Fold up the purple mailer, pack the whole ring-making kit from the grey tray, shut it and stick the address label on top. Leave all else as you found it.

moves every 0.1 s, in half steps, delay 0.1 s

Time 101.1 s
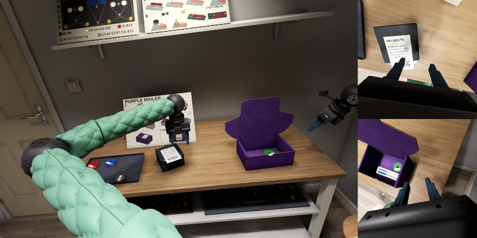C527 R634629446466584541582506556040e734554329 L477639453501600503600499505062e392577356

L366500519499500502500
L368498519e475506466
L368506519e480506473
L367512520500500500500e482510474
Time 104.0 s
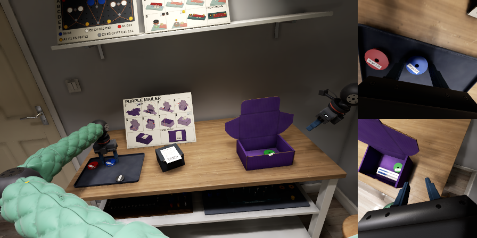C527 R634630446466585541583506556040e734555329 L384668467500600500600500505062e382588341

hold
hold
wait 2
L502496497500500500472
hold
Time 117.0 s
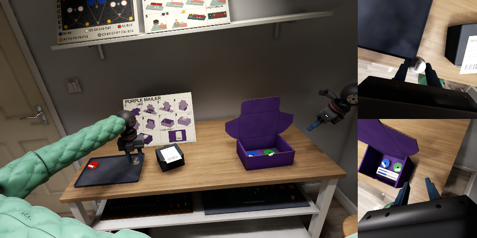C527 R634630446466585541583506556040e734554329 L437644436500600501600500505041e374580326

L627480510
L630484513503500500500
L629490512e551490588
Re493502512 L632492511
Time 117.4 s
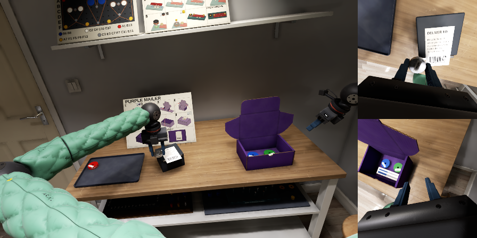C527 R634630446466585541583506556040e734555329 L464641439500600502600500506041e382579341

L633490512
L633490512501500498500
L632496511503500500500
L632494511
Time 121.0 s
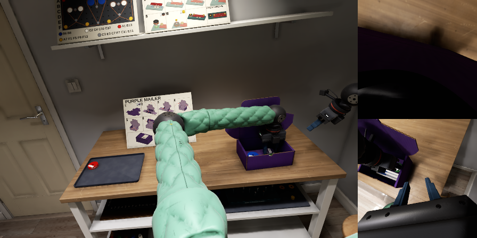C527 R634630446466585541582506556040e734554329 L594665454500600506600500506041e476589406

hold
hold
hold
hold
L498472496
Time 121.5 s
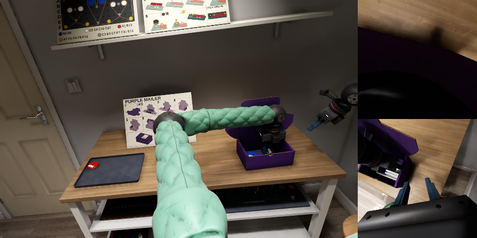C527 R634630446466585541583506556040e734554329 L594665454500600506600500506052e476589406

L498422493e506466502
L487384490500502500500e491446498
L465384486e474450495
L432412487500504500500e448464489
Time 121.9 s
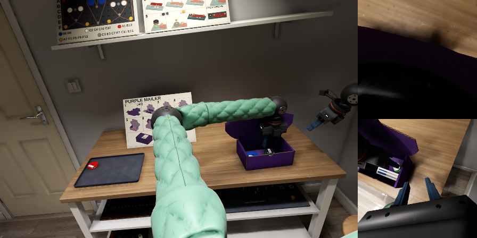C527 R634630446466584541582506556040e734553329 L592649452500600506600500505052e472579405

L398454489498508499500e417488480
L373486490497508500500e400502473
L366494489499508502500e395506466
L368496489499510502500e400510463
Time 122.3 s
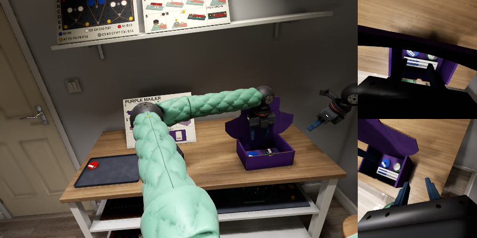C527 R634630446466585541582506556040e734554329 L571640450500600505600500500052e450575399

L370496487499510502500e398506456
L370494487500508500500e403504452
L367494488500508500500e401508446
L367494490497510500500e411510446
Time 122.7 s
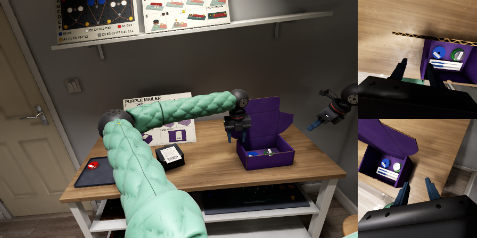C527 R634630446466584541583506556040e734554329 L547640448500600506600500494052e432575391

L366496495497512500500e412510441
Re494504515 L370496500499516502500e423508440
L366494505499518502500e426506439
L367496508499520502500e433508440
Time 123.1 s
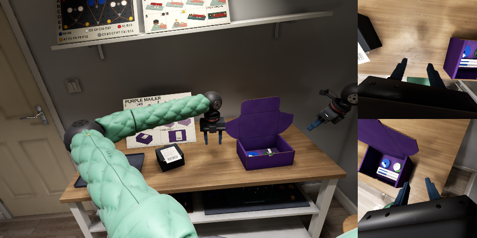C527 R634630446466585541583506556040e734555329 L516639447501600505599500483052e407576373

L369490512499522502500e439506442
L368492513499524502500e445506444
L370492513499524502500e452504447
Re492502514 L366494515499524502500e454508451
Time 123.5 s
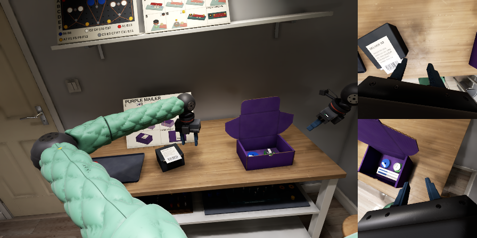C527 R634630446466585541583506556040e734555329 L488638450501600504594500467052e394576358

L372494514499524502500e464510455
L369494514499524502500e468508459
L370500513499524502500e470508457
L372504514502524501500e476506465
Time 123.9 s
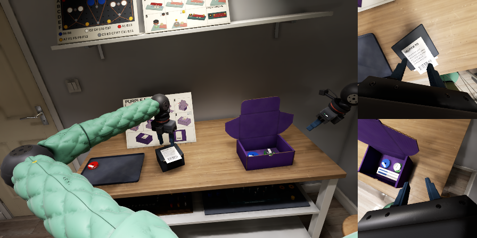C527 R634630446466585541583506556040e734554329 L464638452501600502588500453052e387578349

L372508514502524501500
L372514511499522502500
L374520511499522502500
L378524513500522503500e492508487
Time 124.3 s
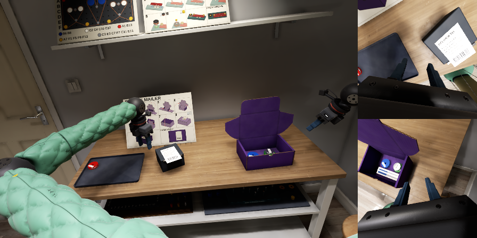C527 R634630446466585541583506556040e734554329 L436640455501600502579500438052e380579339

L378528513500522503500e496504492
L378530513499524502500
L376532512499524502500
L379532512502520501500
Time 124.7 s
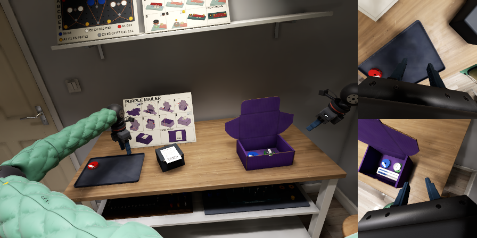C527 R634630446466585541583506556040e734554329 L407648458501600500566500424052e378582334

L379532512502518501500
L380530513500518503500e512510524
L390526513500516503500e516504532
L390524513500514503500
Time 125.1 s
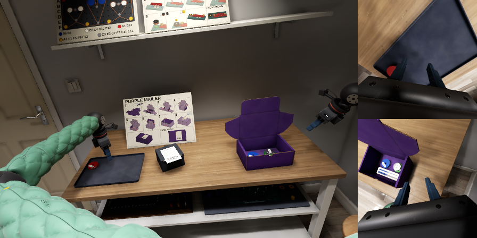C527 R634630446466585541583506556040e734554329 L381655461501600500554500416052e378584335

L392524511500512503500
L411520508500510500500
L454510505502506501500
hold
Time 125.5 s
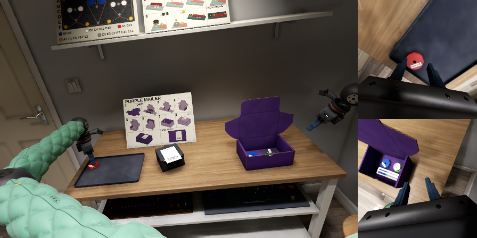C527 R634630446466585541583506556040e734554329 L360661463501600500547499412052e380586339

hold
hold
L502494497500500500500
L501496498500500500520
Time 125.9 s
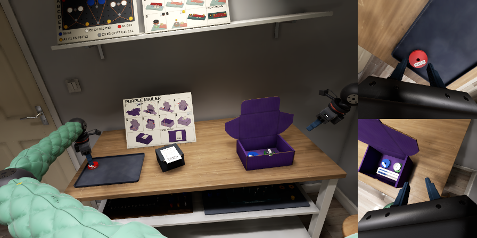C527 R634630446466585541583506556040e734555329 L360661463500600500547500412052e380586339

hold
hold
hold
L502496497
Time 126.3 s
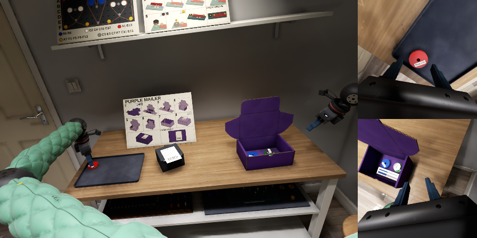C527 R634630446466585541583506556040e734554329 L360661464500600500547500412072e380586339

L502514497
L504534498
L503536500
L501526498
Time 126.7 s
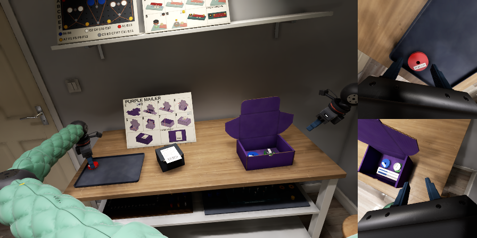C527 R634630446466585541583506556040e734554329 L360667464500600500547500412072e381588340

L501510498
L502500497
hold
hold
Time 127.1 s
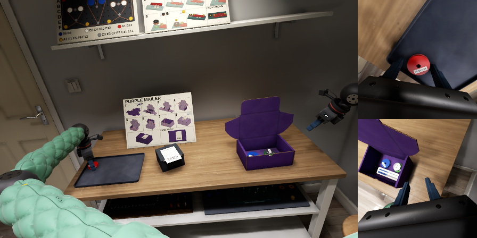C527 R634630446466585541583506556040e734554329 L360669464500600500547500412072e381589340

hold
hold
L504496498
L507496498
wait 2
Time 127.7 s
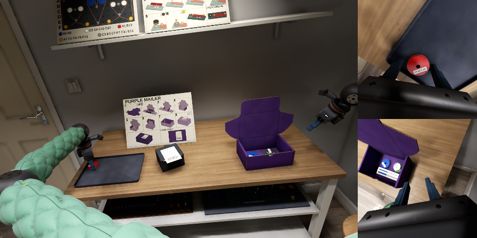C527 R634630446466585541583506556040e734554329 L360669464500600500547500412072e381589340

hold
L501494498500500500473
hold
hold
hold
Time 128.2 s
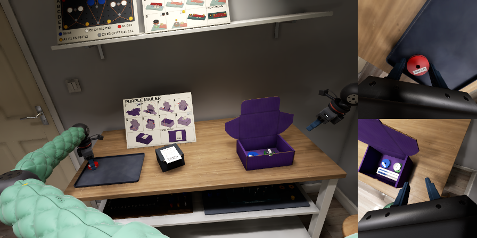C527 R634630446466585541583506556040e734554329 L360669464500600500547500412053e381589340

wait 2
L502482497
L505446496500500500490e507484510
L521420496500496500500e504472505
L557420490500490500500
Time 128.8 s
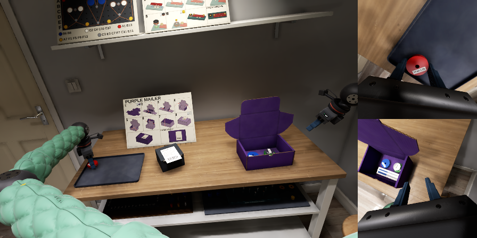C527 R634630446466585541583506556040e734554329 L361662464500600500547500412052e380585338

L592440487500484500500
L616454485500482500500
L629458484501478498500
Re492504514 L630462483500478497500e504490508
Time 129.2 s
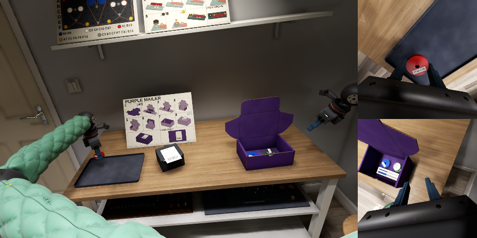C527 R634630446466585541583506556040e734554329 L381651462499600501557501418052e377583334

L633464482500478497500e510488517
L636464482501478498500e512490524
L636466482501478498500e516492529
L638470483500478497500
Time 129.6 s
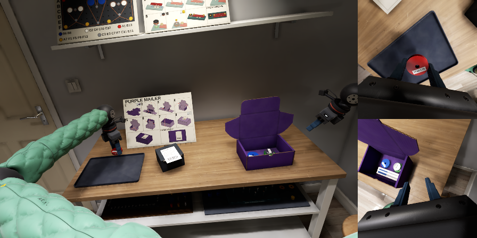C527 R634630446466585541583506556040e734554329 L408644458500600502570501429052e378580334

L633476482500478497500
L636480482501476498500
L636486482501476498500e532492554
L638490483501478498500
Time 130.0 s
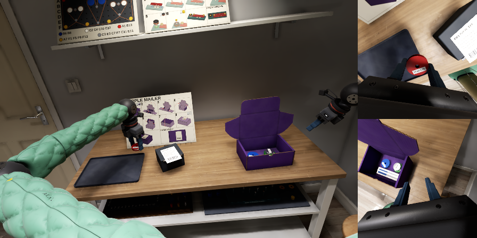C527 R634630446466585541583506556040e734554329 L432640456501600503580501439052e380580338

L636492482501478498500
L634496481498478499500
L639496482498476499500e548494569
L636496482501476498500e555494574
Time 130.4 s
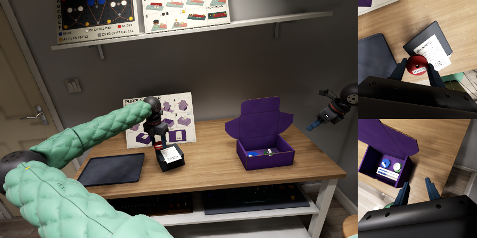C527 R634630446466585541583506556040e734554329 L461640453500600503589501454052e386579348

Re495502514 L636496482503478500500e559496572
L634498481501478498500e565500576
L633498482501478498500e569502574
Re492502514 L635492484501478498500e575498576
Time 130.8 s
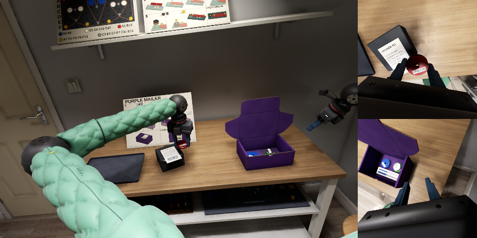C527 R634630446466585541583506556040e734555329 L493640449500600504596501471052e399577365

L635496484501478498500e580502577
Re494496515 L634494488501480498500e590498577
L636502492501480498500e598502579
L636500499501482498500e605502576
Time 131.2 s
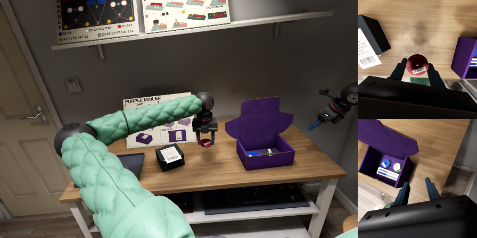C527 R634630446466585541583506556040e734555329 L521640447500600505599501486052e416576380

L636492505501486498500
L632496507501488498500
L631498508501488498500e618510563
L630500510501486498500e626508559
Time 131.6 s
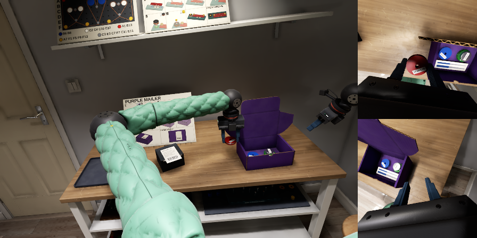C527 R634630446466585541583506556040e734554329 L550640449500600505600500497052e439575394

L616514509501488498500e614514548
L583552510501492498500e589532534
L547582510
L516598509
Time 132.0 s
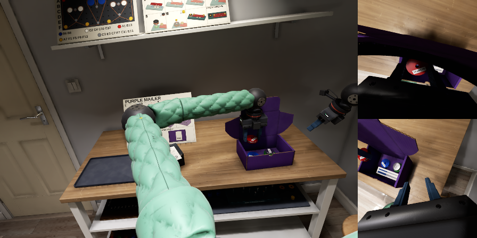C527 R635630446466584541582506556040e734555329 L572647451500600505600500505052e456580401

L500588503
L494568501
L497540500e515522504
L500516497e515512504
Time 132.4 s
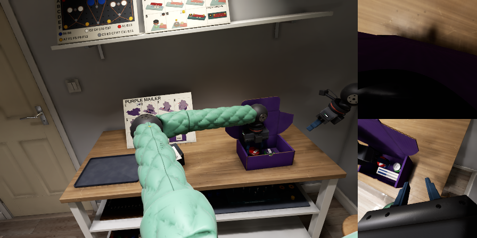C527 R634630446466585541583506556040e734554329 L573664453500600505600499505052e458588402

hold
hold
L496496499
hold
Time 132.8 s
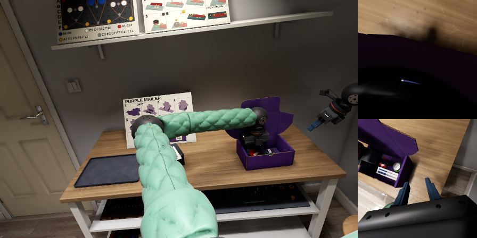C527 R635630446466585541583506556040e734554329 L574665452500600505600500505052e458588402

hold
L496496499
L494496498
hold
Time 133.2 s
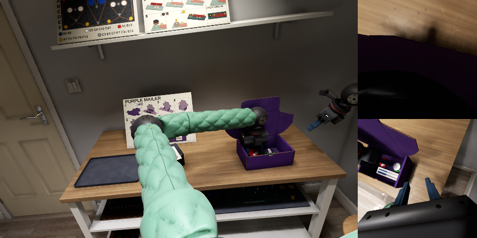C527 R634630446466585541582506556040e734554329 L573665453500600505600500505052e457588402

L497496498
hold
hold
L498496499500498500510
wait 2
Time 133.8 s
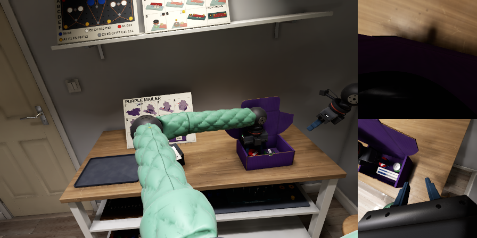C527 R634630446466585541583506556040e734554329 L573665453500600505600500506054e457588402

hold
hold
hold
R498492503502494501500 L498470496
R496486512503482502500 L498420493
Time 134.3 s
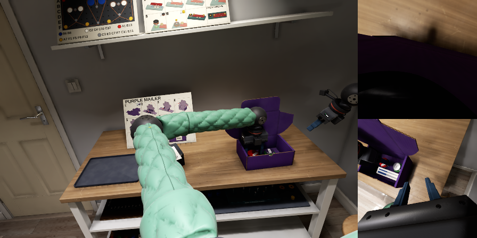C527 R634630446466585541582506556040e734554329 L573665453500600505600500506062e457588402

R496482519504474505500e494518518 L493384490503506500500e493450500
R496480522505470506500e493528522 L482380487505512496500e476446489
R495480524507470508500e492534524 L461398486510524490500e447462480
R493482522505470506500 L438434486516538485500e414488465
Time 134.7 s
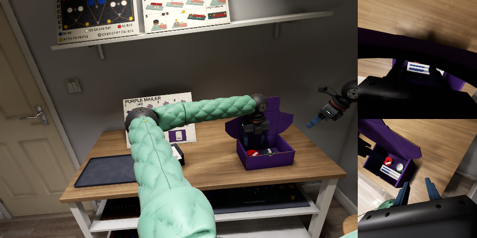C527 R634627450457582537572507569040e734557330 L571645451501600507600499501062e453578400

R493480522505470506500 L424458485519548482500
R493480522505470506500 L422466484520550480500
R496482522505470506500 L424466485522550481500
R497482520507470508500 L430466487522550481500
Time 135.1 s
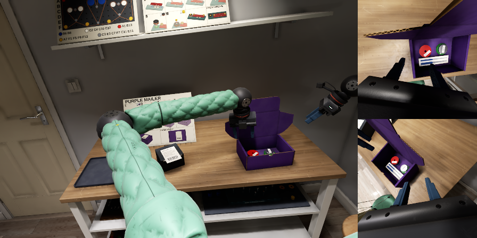C527 R633624455445579529555507583040e733563333 L557635448518597517595488470062e431577390

R499480522507470508500 L436466495520552480500e414524441
R499482522505472506500 L445466504520550480500e428526446
R496482522505472506500 L454466515520550480500e447526458
R497482520505470506500 L459466524523552480500e461530466
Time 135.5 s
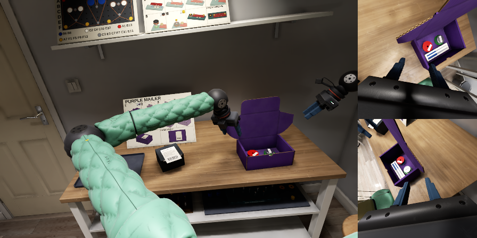C527 R633620460436574518533506594040e730569340 L543627447540589522572484432062e408582374

R497480520505470506500 L469466532523552480500e475532476
R497482520505470506500 L474466535522550481500
R497482520505470506500 L478466539522550481500
R496488519505470506500 L479470542521552478500
